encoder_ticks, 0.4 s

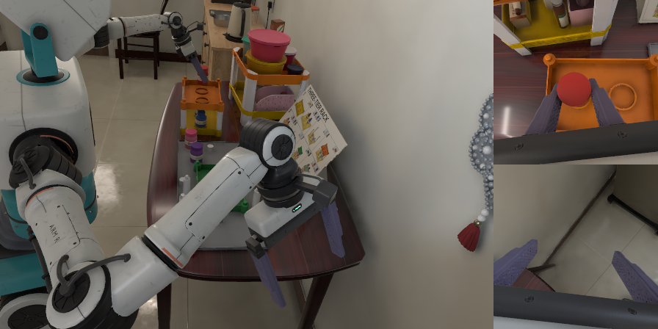R joints 122 85 -91 102 -102 105 -89, 427 -546 1110, 33 -26 -91, -94 -22 -27, 128. L joints 94 58 -92 45 -77 65 -25, 645 561 968, 49 -8 -87, -17 -99 0, 45. Torso joints 344. Base. Camera 94 -864 1626, 41 71 -58, 90 -42 12
3439,3011,1009,3209,891,3240,1035,128,3117,2708,999,2557,1172,2786,1758,45,344,0,0,2048

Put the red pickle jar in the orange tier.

3439,3012,1009,3209,892,3240,1035,128,3070,2711,1003,2560,1184,2744,1749,34,344,0,0,2048
